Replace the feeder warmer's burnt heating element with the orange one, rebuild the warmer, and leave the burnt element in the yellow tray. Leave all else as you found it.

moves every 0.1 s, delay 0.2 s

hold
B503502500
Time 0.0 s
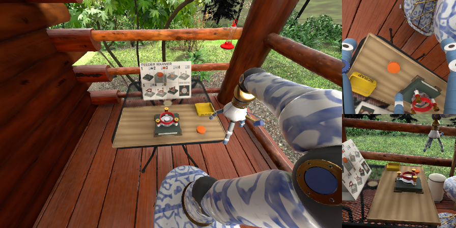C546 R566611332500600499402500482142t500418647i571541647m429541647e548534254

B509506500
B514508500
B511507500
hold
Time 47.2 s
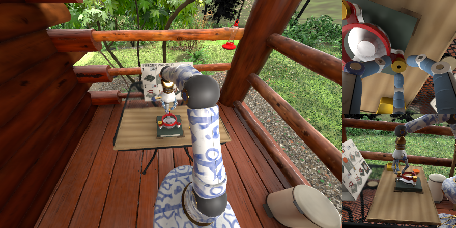C546 R496634385500600499535501594032t500476646i520512647m479512647e519546311

R500500500500560500500e494500498
R500500500500561500500
R500500500500561500500
R500501500500560500500
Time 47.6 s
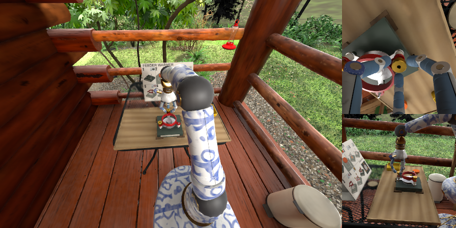C546 R496634385500600499595500532032t500476646i520512647m479512647e516546310

R500501500500560500500t500502500i498499500m503498500
R501501500500560500500t500504500i496498500m505497500
R500500500500556500500t500504500
R500500500500535500500t500504500i496497500m505497499
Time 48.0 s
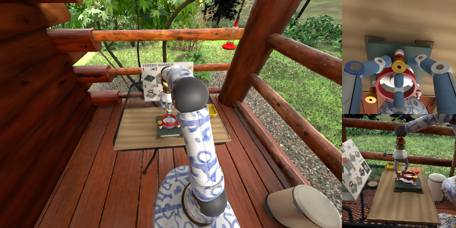C546 R496634385500600499589500455031t500477646i520512647m479512647e512547309

R500500500500513499500t500504500i496497500m502499499
Rt500501500i499499499m502499499
R500500500500500500500t500503498i494497497m507496497
R500500500500496500500t500506497i490495495m510493495
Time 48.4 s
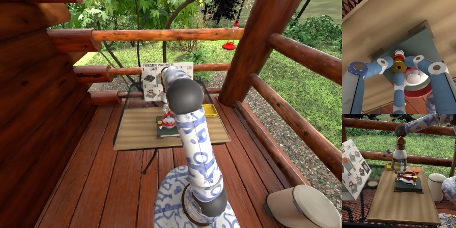C546 R496634385500600499554499416023t500481647i517510647m483510647e509547308

R500500500500475500500
R500499500500452500500i491495496
R500499500500442500500t500506497
R500499500500440500500t500508497i491493495m511494495
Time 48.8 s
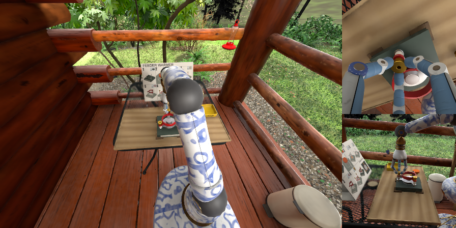C546 R496634385500600499565499424021t500481646i516510646m484509647e510547309

R500499500500439500500i490493494m513494494
R500499500500439501500t500509496i489492494
R500499500500440501500
R500499500500440500500m512493494
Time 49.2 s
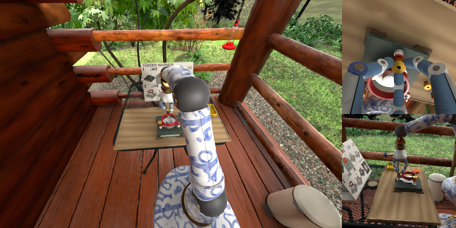C546 R496634385500600499599500514021t500481646i515510646m484509647e516546310

R500499500500440500500
R500499499500439500500
R500499499500439500500
R500499499500440500500
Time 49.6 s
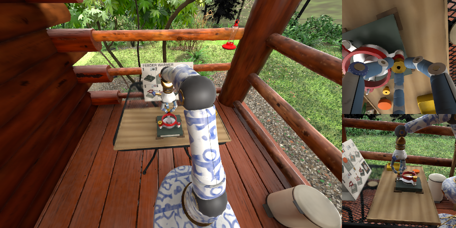C546 R496634385500600499561501579021t500481646i515510646m484509647e519546311

R500499500500440500500
R500500500500440500500
R501500500500440500500
R501499499500440500500
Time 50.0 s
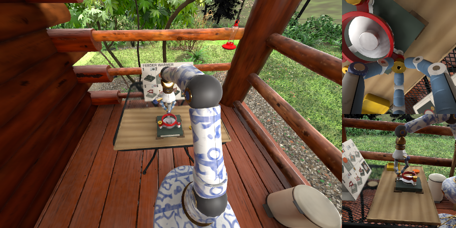C546 R496634385500600500476500597021t500482646i515510646m484509647e523546312

R501499499500439500500
R501500500500439500500i490491494
R501500500500440500500e514503506
R501499500500440499500
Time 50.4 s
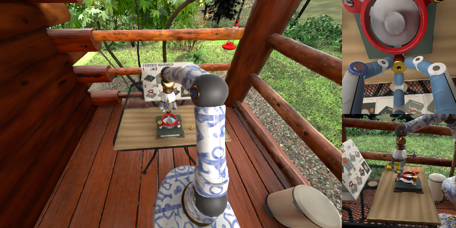C546 R496634385500600500409500541021t500482646i515510646m484509647e527546313

R501500500500440499500
R501500500500440500500t500506497i492493495m509494495
R501499500500440500500t500502499i497498499m503498499
R500499500500448500500t500499500i501500500m499500500
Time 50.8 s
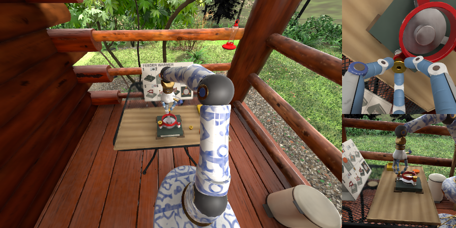C546 R496634385500600499416500445021t500482646i516510646m484509647e533548316

R500499500500489500500t500499500i501500500m499501500
R500498500500534500500t500498500i502501500m499501500
R500498500500556500500t500498500i502501500m499501500
R500499500500560500500t500497500i503501500m498501500
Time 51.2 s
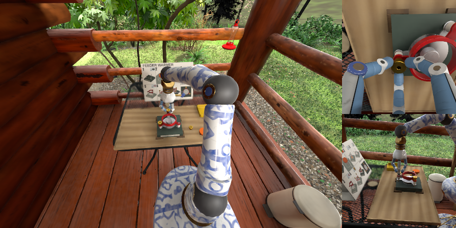C546 R496634385500600499452499413024t500480646i516511647m482510647e535549317

R500500500500560500500i503501500
R500500500500561500500t500499500m498501499
R500500500500561500500t500499500
R500500500500560500500
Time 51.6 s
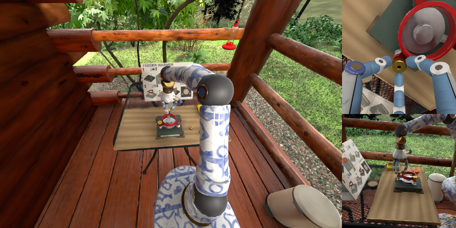C546 R496634385500600499402500479029t500477646i519512647m481512647e530547315

R500499500500560500500m499500500
R500499500500560500500
R500500500500560500500
R500500500500560501500
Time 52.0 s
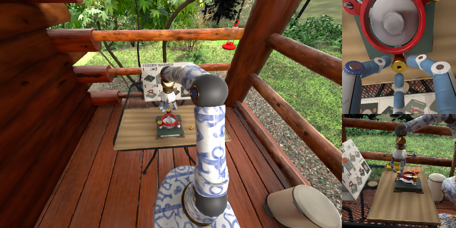C546 R496634385500600499423500564031t500476646i520512647m480512646e526546313

R500500500500560501500
R500500499500560500500
R500500500500560500500
R500499500500561500500
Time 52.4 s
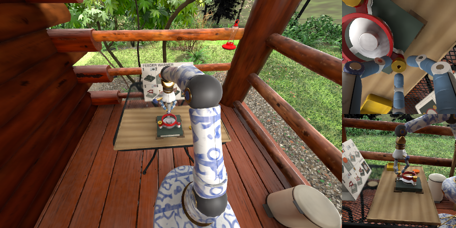C546 R496634385500600499501501600031t500476646i520512647m479512646e521546311

R500500500500561500500
R500500500500560500500
R500500500500560500500
R500500499500560500500
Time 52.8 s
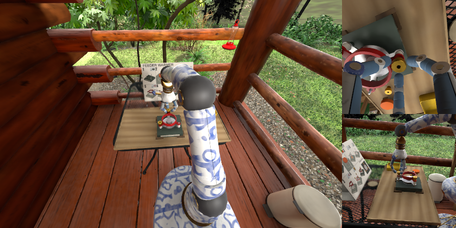C546 R496634385500600499579500561031t500476646i520512647m479512646e517546310

R500501499500560500500
R500501500500560500500t500502500i498498500m502499500
R500501500500560500500t500504500i496497500m504498500
R500500500500556500500
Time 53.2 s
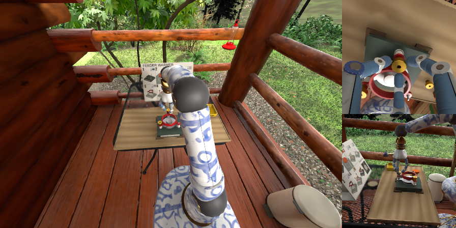C546 R496634385500600499597500476031t500476646i520512647m479512646e513546309

R500500500500535500500t500504501i496498500m504498500e497501500
R500500500500513500500t500499500i496498500m504498500
Rt500501500i497499499m501499500
Rt500504498i494497497m505497497
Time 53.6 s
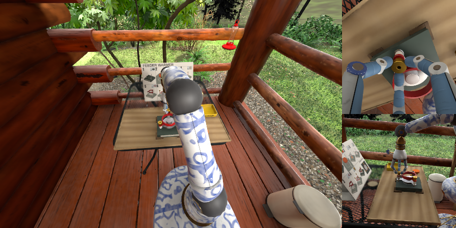C546 R496634385500600499555500417024t500480647i518510647m483510646e509547308

R500500500500495500500t500507497i490495495m508495495
R500500500500475500500t500507497
R500499500500453500500i491496496
R500499500500442500500m509497496
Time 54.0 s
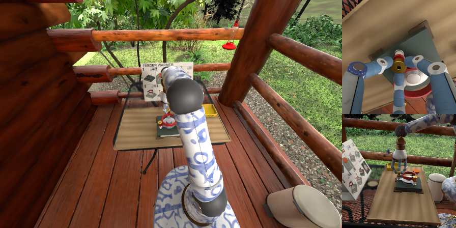C546 R496634385500600499559500419022t500480646i516509646m484509646e510547308

R500499500500440500500t500507497i490494495m510496496
R500499500500439500500t500508497i489493494m511496495
R500499499500439500500m512495495
R500499499500440500500i489493494
